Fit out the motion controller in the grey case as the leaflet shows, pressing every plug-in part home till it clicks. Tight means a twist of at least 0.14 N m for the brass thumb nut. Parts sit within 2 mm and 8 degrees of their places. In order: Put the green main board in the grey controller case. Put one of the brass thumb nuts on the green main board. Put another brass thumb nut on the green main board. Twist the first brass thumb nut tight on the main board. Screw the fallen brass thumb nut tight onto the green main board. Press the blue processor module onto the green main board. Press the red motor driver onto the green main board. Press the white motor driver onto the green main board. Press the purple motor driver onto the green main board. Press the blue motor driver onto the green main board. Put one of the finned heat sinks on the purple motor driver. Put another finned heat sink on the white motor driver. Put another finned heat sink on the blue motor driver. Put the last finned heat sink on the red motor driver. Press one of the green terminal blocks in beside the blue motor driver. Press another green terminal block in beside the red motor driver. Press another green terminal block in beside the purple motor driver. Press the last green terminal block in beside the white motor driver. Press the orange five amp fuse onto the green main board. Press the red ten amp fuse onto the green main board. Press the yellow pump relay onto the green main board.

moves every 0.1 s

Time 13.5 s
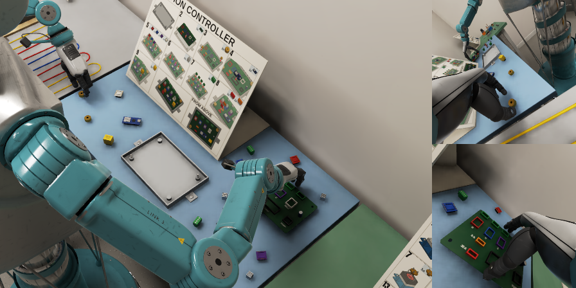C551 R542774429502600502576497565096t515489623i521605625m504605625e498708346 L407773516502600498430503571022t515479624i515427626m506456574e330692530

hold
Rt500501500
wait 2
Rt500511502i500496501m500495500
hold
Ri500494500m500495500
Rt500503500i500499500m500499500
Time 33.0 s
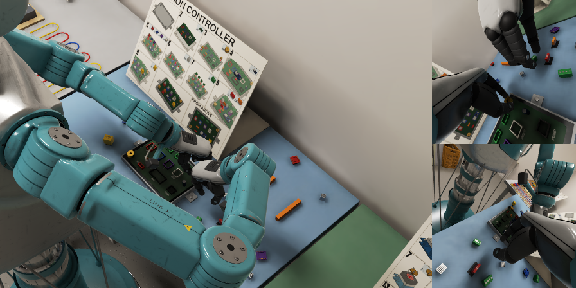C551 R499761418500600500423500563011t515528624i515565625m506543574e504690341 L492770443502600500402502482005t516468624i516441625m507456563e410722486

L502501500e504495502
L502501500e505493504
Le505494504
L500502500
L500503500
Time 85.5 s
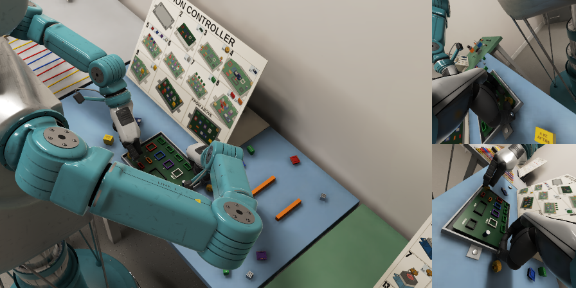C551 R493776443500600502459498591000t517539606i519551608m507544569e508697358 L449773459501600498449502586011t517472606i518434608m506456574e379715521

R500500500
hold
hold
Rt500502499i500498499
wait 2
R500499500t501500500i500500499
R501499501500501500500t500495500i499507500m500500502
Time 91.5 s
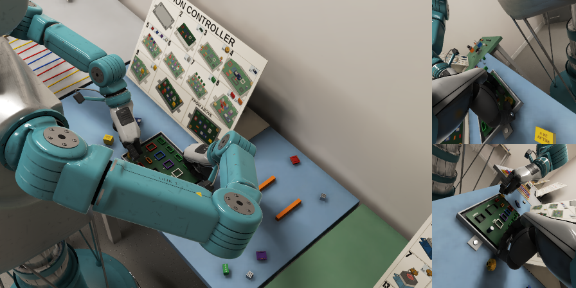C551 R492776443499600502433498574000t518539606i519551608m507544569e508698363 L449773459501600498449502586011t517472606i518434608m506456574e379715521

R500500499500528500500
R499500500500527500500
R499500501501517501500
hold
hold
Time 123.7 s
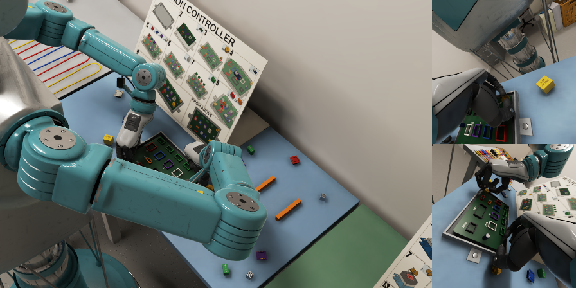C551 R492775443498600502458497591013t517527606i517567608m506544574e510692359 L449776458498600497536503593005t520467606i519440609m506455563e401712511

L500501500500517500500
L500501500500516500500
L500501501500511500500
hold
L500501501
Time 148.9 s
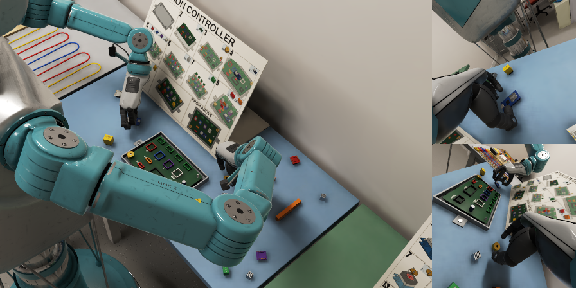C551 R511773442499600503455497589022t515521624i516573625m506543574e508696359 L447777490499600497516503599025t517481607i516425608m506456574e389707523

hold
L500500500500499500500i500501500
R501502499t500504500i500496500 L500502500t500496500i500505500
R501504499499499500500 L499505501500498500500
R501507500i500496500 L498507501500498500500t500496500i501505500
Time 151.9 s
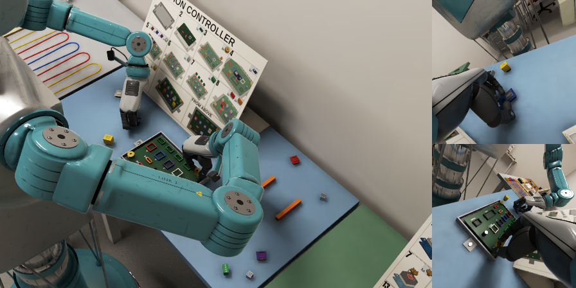C551 R492770443498600502423498564004t515532624i516559625m506544563e508697364 L446780491499600497513503599010t518471607i518437608m506456568e388709522

hold
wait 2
R500501500
R501503500
R501504500
R500503500
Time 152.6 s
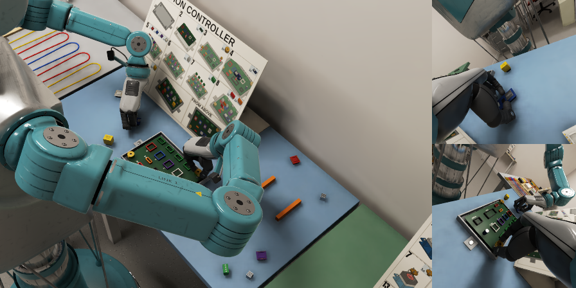C551 R493771443498600502423498564005t515532624i516559625m506545563e508698364 L446780491499600497513503599010t518471607i518437608m506456568e388709522

R499503500
R500504500
R500503500
hold
hold
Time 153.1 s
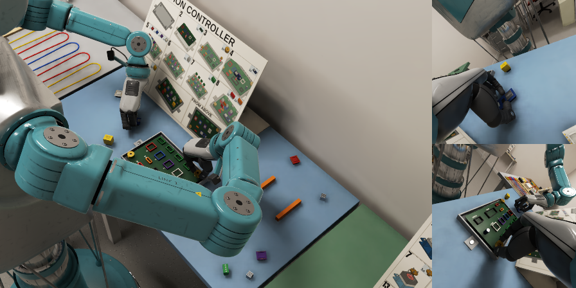C551 R493772443498600502423497564005t515532624i516559625m506545563e508699364 L446780491499600497513503599010t518471607i518437608m506456568e388709522

hold
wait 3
Lt498499498
Rt501506498i500494498 L500498500
Rt500501500i500499500 L500493500
R498500497500503500500t500499500i500501500 L500484500
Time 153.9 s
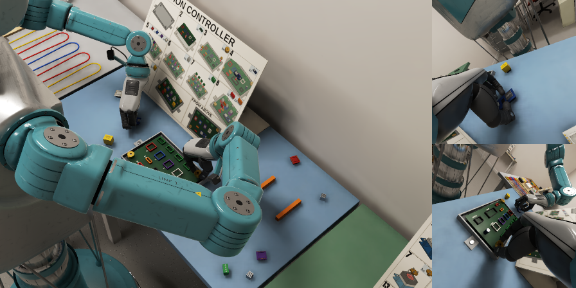C551 R493772443498600501423497564006t516532624i516560625m506545563e508699364 L446779491499600498513503599010t517472606i518438608m506456568e387708522

R493500492500510500500t500498500i501501500 L500475500
R490500487500517500500t500498500i500502500e500491477 L500470500
R494499485500520500500t500497500i500502500 L500468500
R502499491500520500500t500498500i499503500m500500502 L500472500
R511501500500519501500t500499500i499503500m500499507 L500478500
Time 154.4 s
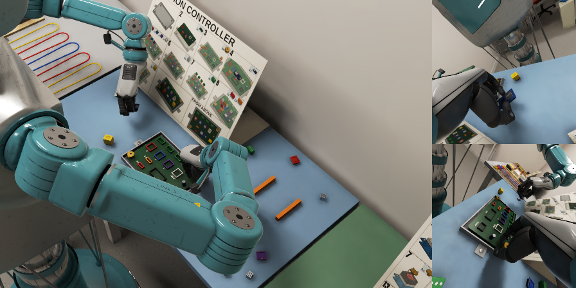C551 R490772438499600501444498582010t515528624i516563625m506545563e508695354 L446765491500600498513502599010t517472606i518438608m506456568e385703527

R514501506500516501500m500500505 L500487500
R510500505500509500500m500500503 L500494500
Rm500500502
Ri498501500m500500502
Rm500500504
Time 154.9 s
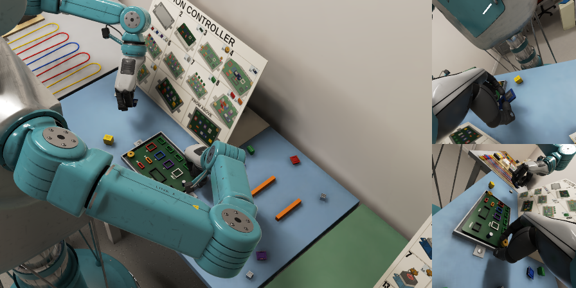C551 R492772439497600501455498589011t515528624i517565625m506544570e507695354 L446761490500600498513502599010t517472606i518438608m506456568e385701528

hold
Ri497501500
L502500501
L503501501
Ri497496499
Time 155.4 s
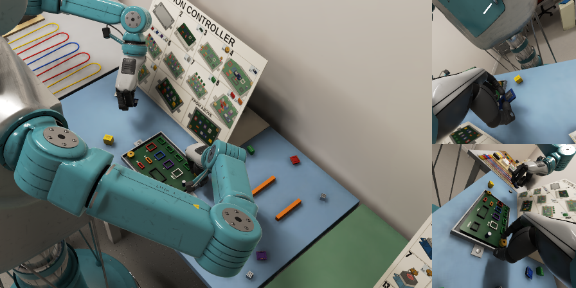C551 R493772440498600502456498590015t515528624i515572627m506544573e507695354 L446761491499600497513503599010t517472606i518438608m506456568e385702527

Ri499492498
Ri500490498
Ri500489498
R505500499500501499500i501487497
R512500502500507499500i501486497
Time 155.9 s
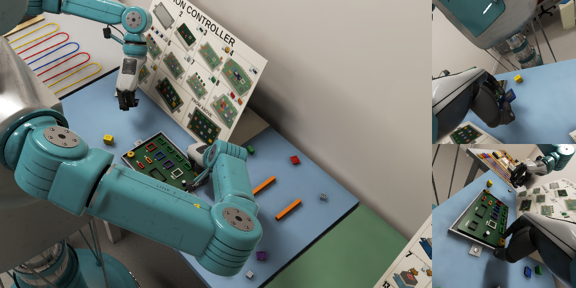C551 R493772440498600502456497590015t515528624i514572626m507544573e507695354 L446761491499600497513503599010t517472606i518438608m506456568e386702527

R519500506500515499500i501485497
R513501512499519500500i501485497
R500500519500520500500i500494499 Lt500498500i501506497
R487499516500520500500i499504501m500500501
R480499507500519500500i499507502
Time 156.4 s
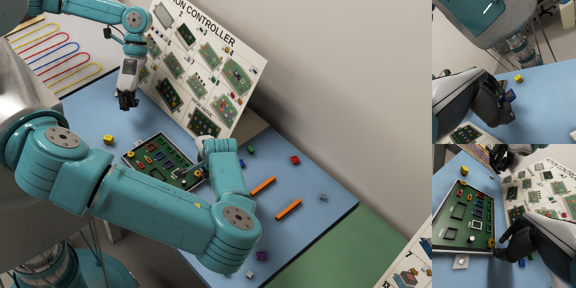C551 R496772447499600502486498599008t515528624i516559624m507544573e507698356 L446761491499600497513503599010t517472607i518438608m506456568e386702527

R477500499500514499500i499506501
R474500496501506500500
R478500488t510504500i500502500
R493500479t507507499
R509501480t501502500
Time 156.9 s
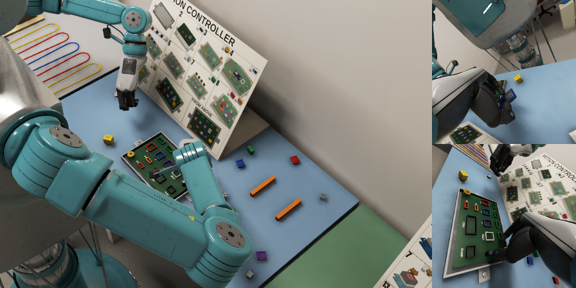C551 R487772442500600503498498600011t516529624i515565625m507544574e503701350 L446761491499600497513503599010t517472608i518438608m506456568e385702527

R521501490
R526501499
R530501503
R524503510
R507501521i499496500
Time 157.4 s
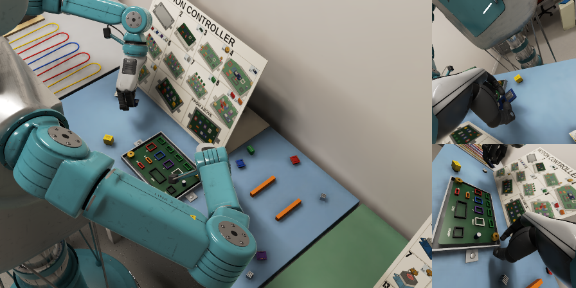C551 R498773441500600502498497600012t516529624i515566625m507544574e505698350 L447761491499600498513503599010t517472608i518438608m506456568e386702527

R490499520i500499500
R480499510
R475500501
R472500497e497506499
R477500488t509504500 Le500496502
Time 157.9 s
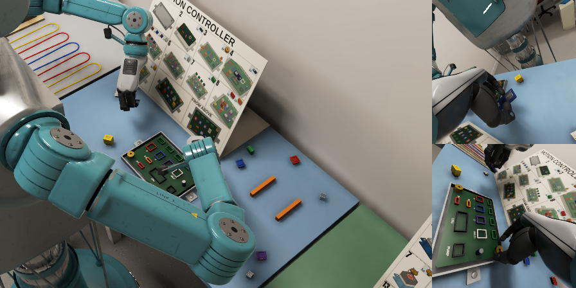C551 R490772446500600502498498600017t510523625i515565625m507544574e504702354 L447761490499600498513503599010t517472608i518438608m506456568e386702527

R492500480t508507499
R509501480t502502500
R520501489t499500500
R526500499t498499500
R530500503 L500500501
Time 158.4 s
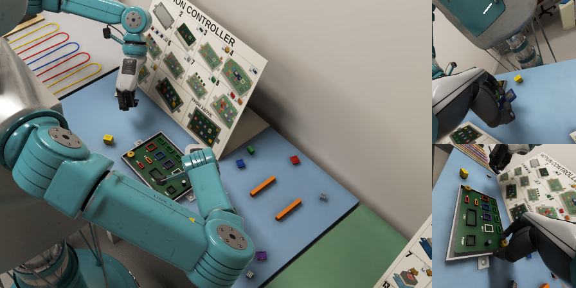C551 R491772440499600503497497600013t516529624i517570626m507544574e504698348 L446761491499600497513503599010t517472608i518438608m506456568e386701528

R526501511
R507501521i499496499
R490499520
R480499511
R475500501
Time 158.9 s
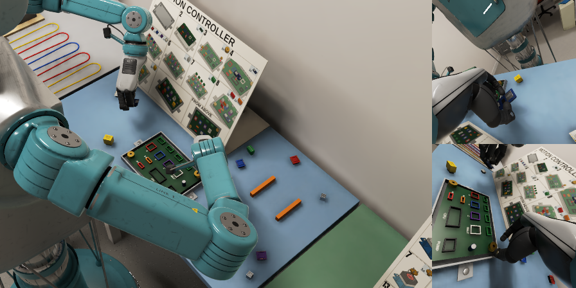C551 R495772447500600502498498600012t511527624i515565625m507544574e506700354 L446761491499600497513503599010t517472608i518438608m506456568e386701528

R472500497t504501500
R477500488t509504500
R492500479t508507499
R510501480t502502500
R520501490
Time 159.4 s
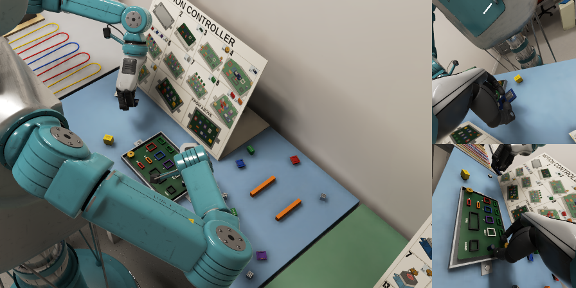C551 R489773440500600502498498600011t517529624i515565625m507544574e503700348 L446761491499600497513503599010t517472608i518438608m506456568e386701528

R525500499t499503499i501496499
R530500503t499500500i499500500
R526501510t499499500i499495499
R508501521
R490499520i500499500e502507518
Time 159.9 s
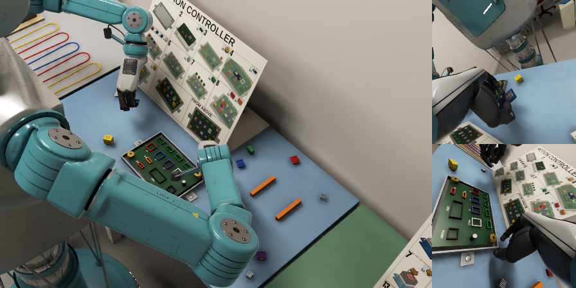C551 R498773444499600502498498600011t516529624i515565625m507544574e506698352 L447761490499600498513503599010t517472608i518438608m506456568e386701528

R479499511e499507509
R475500501
R472500497
R477500488t509504500
R492500479t508507500
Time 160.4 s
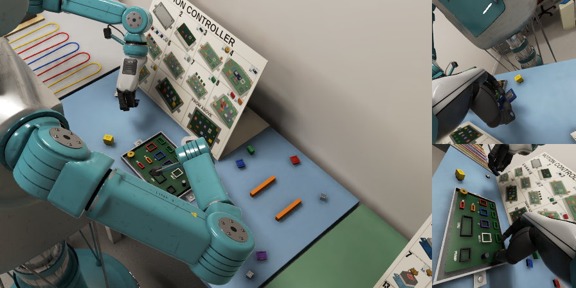C551 R487772445500600502498498600013t514526624i515566625m507544574e504702353 L446761491499600497513503599010t517472608i518438608m506456568e386700528

R509502480t502502500
R520502489t499500500
R526500499
R530500503
R525501511 Lt500498497i501505498
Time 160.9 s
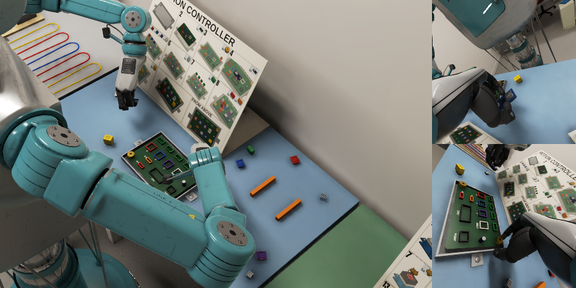C551 R496773440500600502498498600013t515528624i515568626m507544574e505697349 L446761491499600497513503599010t517472608i518438608m506456568e386700528

R507500521i500496499
R490499520i500499500
R480499510
R475500501
R472500497t504501500
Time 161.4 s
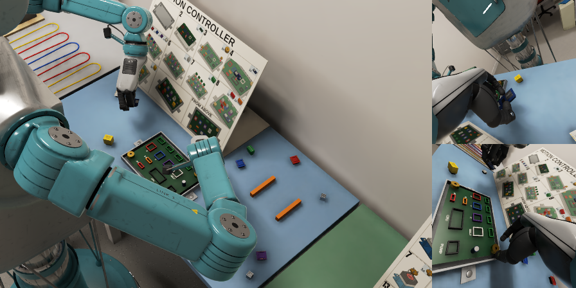C551 R493773446501600502498498600015t508524624i515565625m507544574e505701354 L447761491499600497513503599010t518472606i518438609m506456568e386700528

R477500488t509504500
R492500479t508507500
R507501479t502502500
R518502487t499500500i502488498
R523502495i502485498
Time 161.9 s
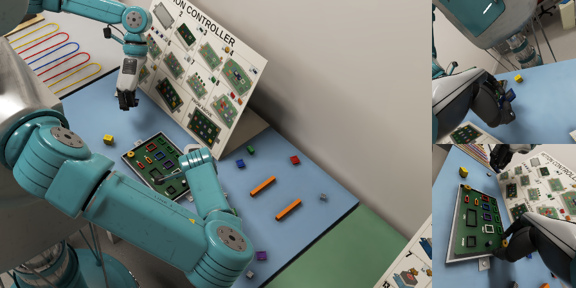C551 R491773440500600503498497600013t517529624i515570626m507544574e504699348 L446761491499600497513503599010t518472606i518438609m506456568e386700528

R527500502i501493499e507489505
R522501510i500490498e507494513
R507500521i500495499
R490499520i500501500
R480499510
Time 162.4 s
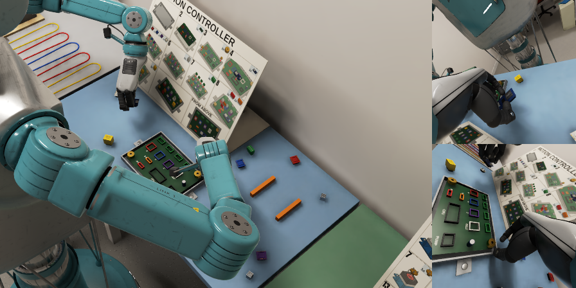C551 R496773446500600502498498600010t515528624i515563625m507544574e506699355 L446761491499600497513503599010t518472606i518438609m506456568e386700528

R475500501i500503500
R472500497
R478500488t509505500
R492500479t507508499
R507502479t502502500i501495500
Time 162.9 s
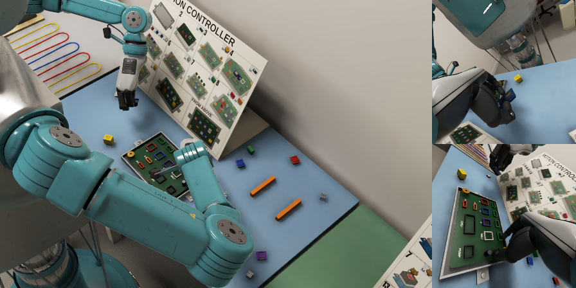C551 R488773443501600503498497600016t516528624i513576626m507544574e504701351 L446761491499600497513503599010t518472606i518438609m506456568e386700528

R518502486t499500500i502488499 Lt499499500i501506497
R524501495i502484498
R527500502i501492499
R521501510i500490498
R507500521
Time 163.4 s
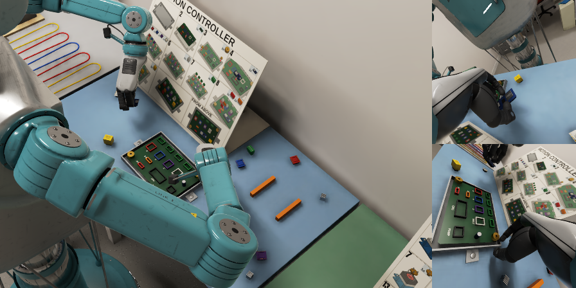C551 R498773441500600502498498600010t515528624i516563625m507544574e505697351 L446761491499600497513503599010t517472607i518438608m506456568e386700528

R491499520i500501500
R480499510i500503501
R475500501
R472500498t504501500
R477500499t509504500
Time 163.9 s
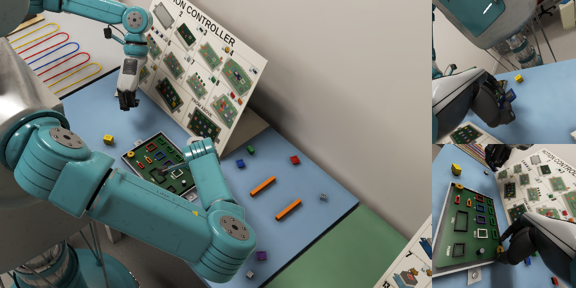C551 R490773446500600502498498600017t509522625i516565626m507544574e505702354 L447761490499600498513503599010t517472607i518438608m506456568e386700528

Rt508508499
Rt502502500
Ri500499499
Rt499499500
R499501494
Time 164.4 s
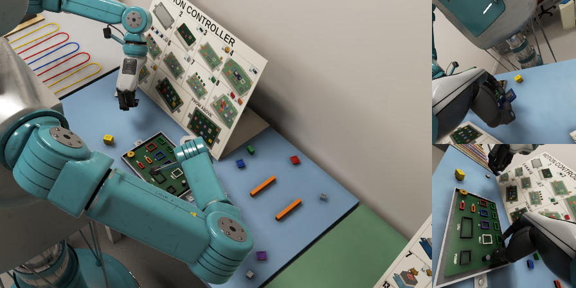C551 R487773446500600503498497600012t516528624i515567625m507544574e504703354 L446761491499600497513503599010t517472607i518438608m506456568e386700528

R499501482t499500500
R504501476i500496499
R514502482i502490498e502486488
R521502491i503484498
R526500499i502491499
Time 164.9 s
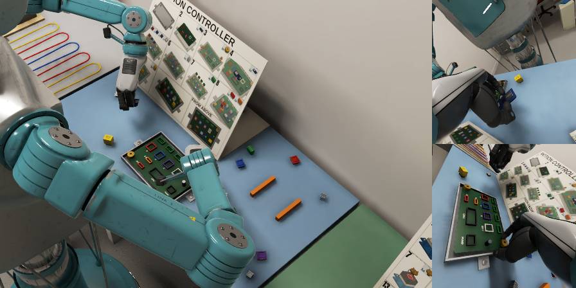C551 R490773440499600503498497600014t515528624i515570626m507544574e504698349 L446761491499600497513503599010t517472607i518438608m506456568e386700528

R527501506i500491499
R515501516i500489498
R499499522i500498500
R485498515i499503501
R478499505
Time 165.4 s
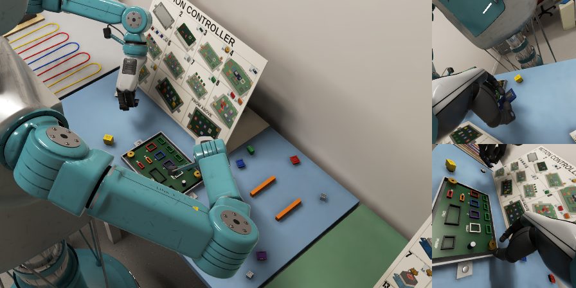C551 R495773447500600502498498600011t514528624i516563625m507544574e506699355 L446761491499600497513503599010t517472607i518438608m506456568e386700528

R474500499
R474500493t507502500i500501500
R483500483t510507500
R500502478
R512503483t500501500
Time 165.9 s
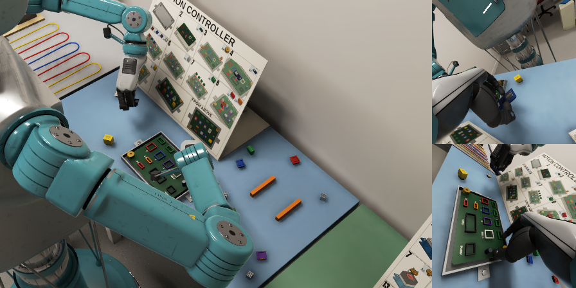C551 R488773442501600503498497600016t516529625i513576627m507544574e504700350 L446761491499600497513503599010t517472607i518438608m506456568e386700528

R521503490i502487498
R526501498
R526501506
R515500516i500491498
R499499522i500498500
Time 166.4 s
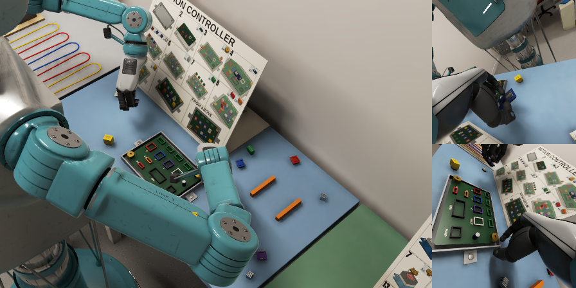C551 R498774442500600502498498600010t516529625i515564625m507544574e506697352 L446761491499600497513503599010t517472607i518438608m506456568e386700528

R485499515i500502500e501507513
R477500505
R473499499i500502500
R474500492t507502500
R483500483t510507499
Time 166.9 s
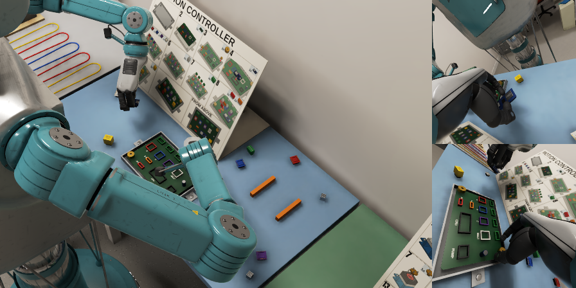C551 R490773446500600502498498600017t509522625i515565625m507544574e505701354 L447761490499600498513503599010t517472607i518438608m506456568e386700528

R500501478t504504499
R512502483t500501500i501493499
R521503490i502487498
R526501499i501492499
R526500506i500492499
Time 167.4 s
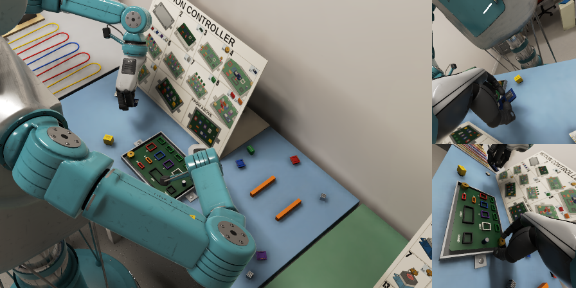C551 R494773440500600503498497600014t516528624i515570626m507544574e505697349 L446761491499600497513503599010t517472607i518438608m506456568e386700528

R515500516i500490499
R499499522i500498500
R485499515i500502500
R477500504
R473500499
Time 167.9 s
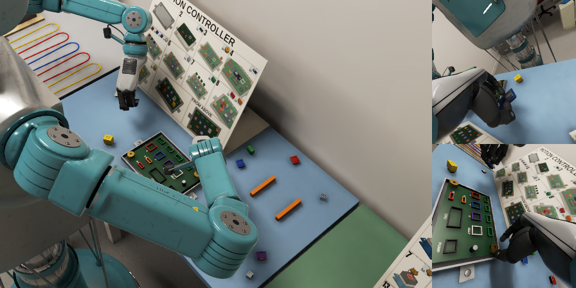C551 R494773447500600502498498600013t509526624i515564625m507544574e506700355 L446761491499600497513503599010t517472607i518438608m506456568e386700528

R474500493t507502500
R481500483t510506500
R499501478t507506499
R512502483t501501500e502487488
R521503490i502487498
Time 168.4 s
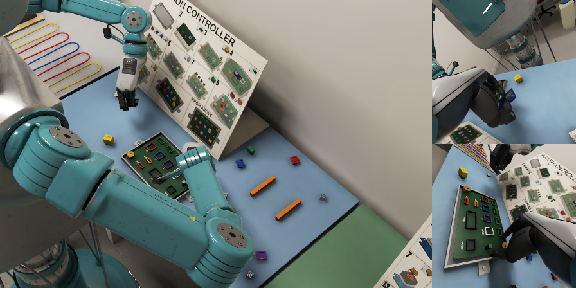C551 R490773440500600503498497600014t516529624i514571626m507544574e504699349 L446761491499600497513503599010t517472607i518438608m506456568e386700528

R526500498i501492499
R526500506i500492499
R515501516i500490498
R498500521i500498500
R485499515i500502500
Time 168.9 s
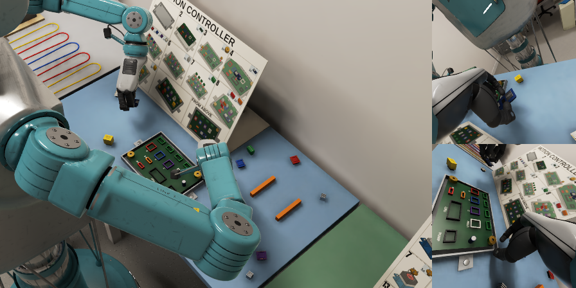C551 R497773445500600502498498600010t515528625i515562625m507544574e506698354 L446761490499600497513503599010t517472607i518438608m506456568e386700528

R477499505
R474500499
R474500493t507503500
R483499483t510508499
R500501477t504504499
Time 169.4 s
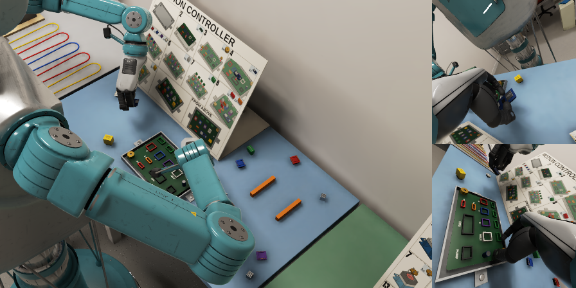C551 R488773444501600503498497600015t515528624i514572626m507544574e504701352 L446761491499600497513503599010t517472607i518438608m506456568e386700528

R512502483t500501500
R521503491i502487498
R526500499i501492499
R524501503499494499500i500492499
R509502507499482500500i500491499
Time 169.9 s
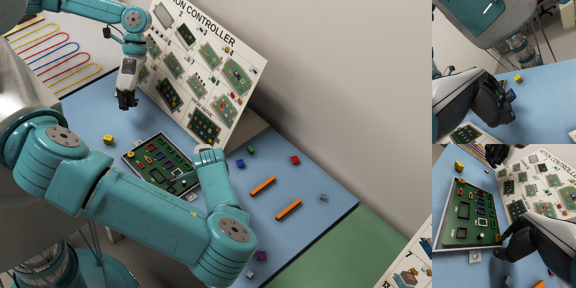C551 R497774440500600502495498600011t516529624i515565625m507544574e506696350 L446761491499600497513503599010t517472607i518438608m506456568e386700528

R496500513500471500500i500499500 Lt499498498
R491499509500467500500
R489499501500466500500i500503500
R491500497500464500500
R495500499500461500500
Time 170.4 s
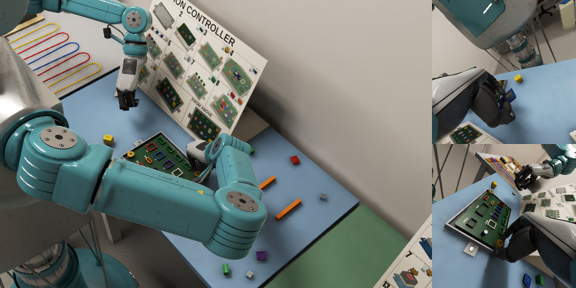C551 R493774443499600501447498585011t516529624i516564625m507544574e510693361 L446761491499600497513503599010t517472607i518438608m506456568e386700528

R498499501500471501500
R499499501500487501500
R500500500500497500500
R500500499
hold
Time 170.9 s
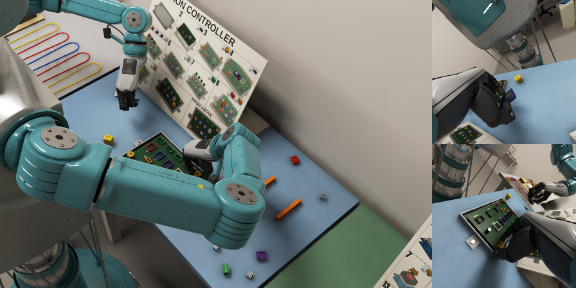C551 R492773443498600501422497563011t516529624i516565625m507544574e509696366 L446761491499600497513503599010t517472607i518438608m506456568e386700528

R501499500500497500500
R501495500500486500500e502497511
R500492500500476500500e502496520
R500490501500472500500
R500491501500475500500
